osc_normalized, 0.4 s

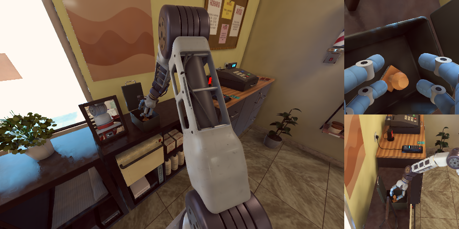R 943 -135 99, 48 32 -82, 87 -28 40, 40, tips 18 -28 146, 18 28 146, -18 27 146, -18 -27 146. Camera 282 134 519, 66 -52 -54, -62 -78 0

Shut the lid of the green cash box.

[0.085, -0.014, 0.547, -0.119, 0.028, 0.050, 0.36, 0.000, 0.000, 0.000, 0.000, 0.000, 0.000, 0.000, 0.007, 0.006, 0.000, -0.007, 0.006]
